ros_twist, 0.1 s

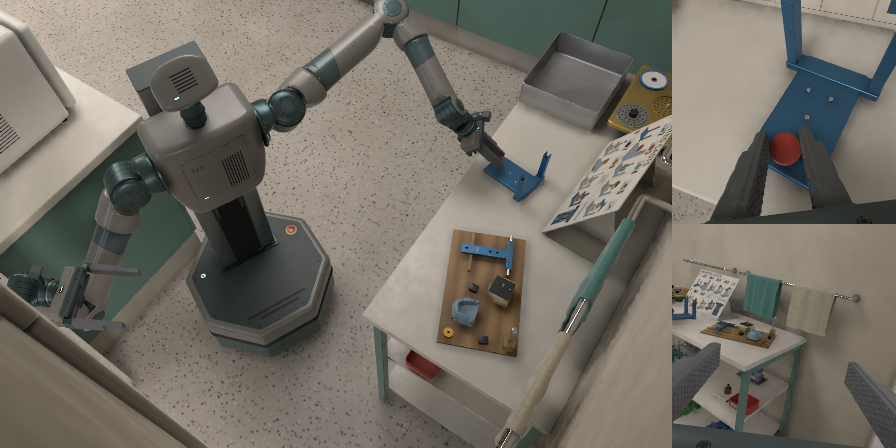R 392 -350 297, 56 82 -8, 83 -56 3, 128. L 403 785 47, 43 50 -76, 76 -65 0, 31. Base. Camera 1214 -120 1551, -49 20 -85, 49 87 -8

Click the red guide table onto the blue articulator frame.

right_twist: {linear: {x: 0.000, y: 0.000, z: 0.000}, angular: {x: 0.00, y: 0.00, z: 0.00}}
right_gripper: {position: 0.128}
left_twist: {linear: {x: -0.001, y: -0.002, z: -0.029}, angular: {x: 0.00, y: 0.00, z: 0.00}}
left_gripper: {position: 0.021}
cmd_vel: {linear: {x: 0.000, y: 0.000}, angular: {z: 0.00}}
